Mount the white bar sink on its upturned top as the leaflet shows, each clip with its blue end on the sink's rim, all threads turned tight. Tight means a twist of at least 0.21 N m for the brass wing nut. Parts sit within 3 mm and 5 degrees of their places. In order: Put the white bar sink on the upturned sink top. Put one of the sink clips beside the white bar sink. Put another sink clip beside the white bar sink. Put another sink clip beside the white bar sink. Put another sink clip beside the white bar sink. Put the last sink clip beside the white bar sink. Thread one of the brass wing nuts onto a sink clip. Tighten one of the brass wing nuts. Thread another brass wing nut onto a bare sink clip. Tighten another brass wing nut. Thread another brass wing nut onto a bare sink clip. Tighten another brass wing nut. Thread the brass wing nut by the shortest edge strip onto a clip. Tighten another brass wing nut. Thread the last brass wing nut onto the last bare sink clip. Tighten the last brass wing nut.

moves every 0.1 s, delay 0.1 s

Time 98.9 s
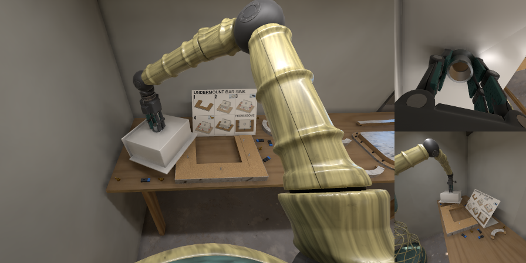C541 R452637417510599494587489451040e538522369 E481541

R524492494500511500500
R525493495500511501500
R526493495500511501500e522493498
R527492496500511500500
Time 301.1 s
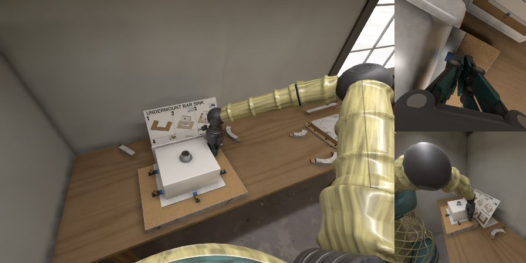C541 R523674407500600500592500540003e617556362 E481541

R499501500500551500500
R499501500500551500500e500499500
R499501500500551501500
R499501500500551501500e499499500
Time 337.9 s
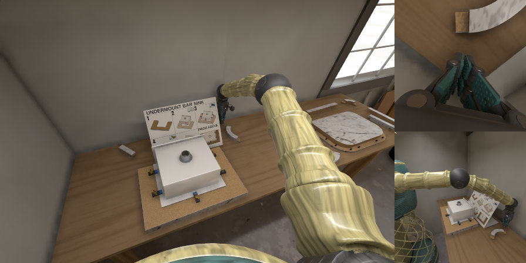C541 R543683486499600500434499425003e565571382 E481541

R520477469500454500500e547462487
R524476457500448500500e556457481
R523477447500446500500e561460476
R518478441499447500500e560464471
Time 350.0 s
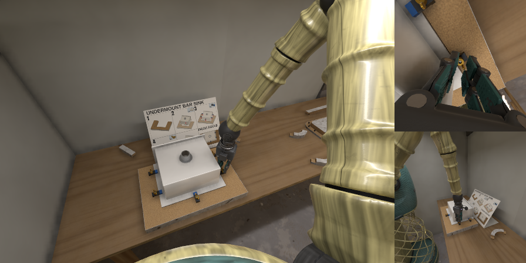C541 R533670378501600500593499463017e577503355 E481541

R500500499500446500500e533515500
R499504500500459500500
R499510500500480500500
R499511500
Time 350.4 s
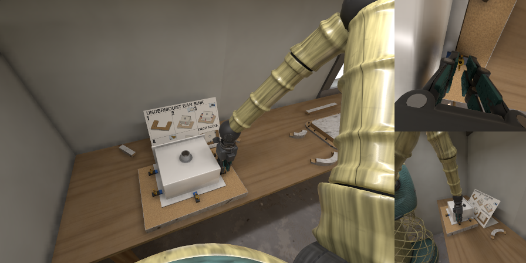C541 R533671378500600500593500537017e590509356 E481541

hold
hold
hold
hold
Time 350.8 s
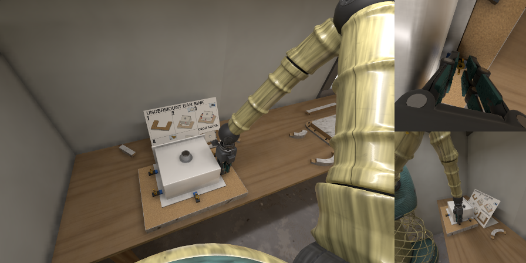C541 R533674378500600500591500542017e589511357 E481541

hold
hold
hold
R499500500500500500483
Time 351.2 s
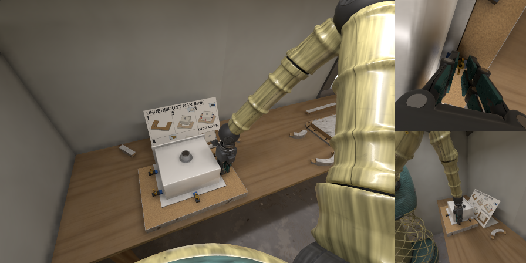C541 R533674378500600500591500541017e589511357 E481541

R499500500
hold
hold
R499499499500504500500
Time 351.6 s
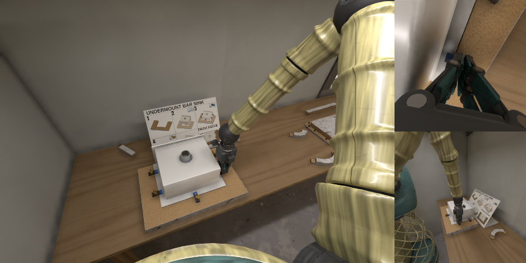C541 R533674378500600500591500541003e588511357 E481541

R499499499500523500500e494497500
R499499499500543500500
R499499499500552500500
R499499499500553500500
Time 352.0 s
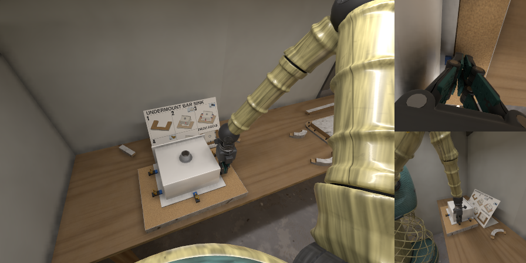C541 R533674378500600500600500509003e585509357 E481541

R499499499500555500500
R499500499500557500500
R499500499500558500500
R499500499500559500500
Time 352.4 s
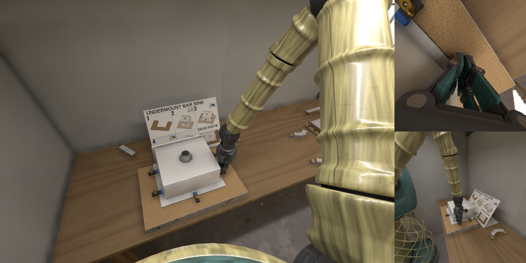C541 R533674378500600500573500432003e569503357 E481541

R500500499500559500500
R500500499499559500500
R500500499499559500500
R500500499500559500500
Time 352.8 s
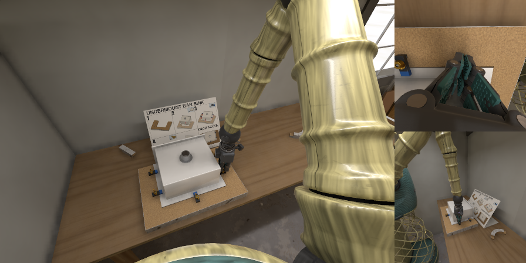C541 R534674379500600500492500400003e553499356 E481541

R499500499500559500500
R499500499500559500500
R499500499500558500500
R500500499500558500500
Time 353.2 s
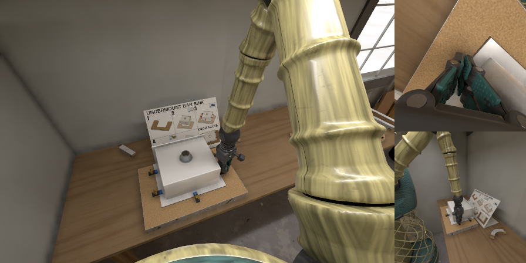C541 R533674379500600501417500444003e542498355 E481541

R500500499500559501500
R499500499500559500500
R499500499500558500500
R499500499500558500500
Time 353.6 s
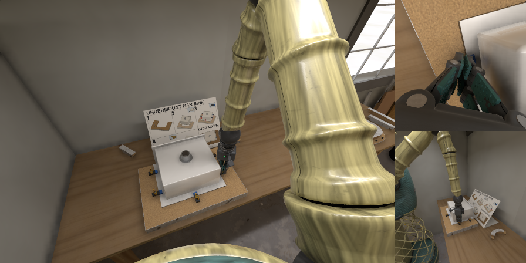C541 R533674379500600501405500530003e535498354 E481541

R499500499500559500500
R499500499500559500500
R499500499500558501500
R499500499500558500500
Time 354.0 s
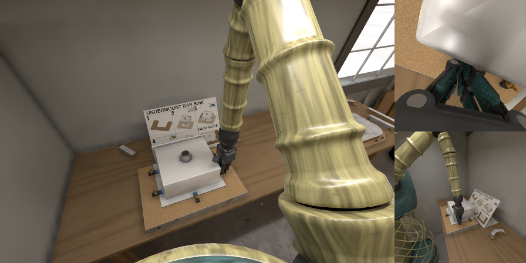C541 R533674379501600500464500593003e528499353 E481541

R499500499500558500500e481502497
R499500499500559500500
R499500499500559501500
R499500499500558500500
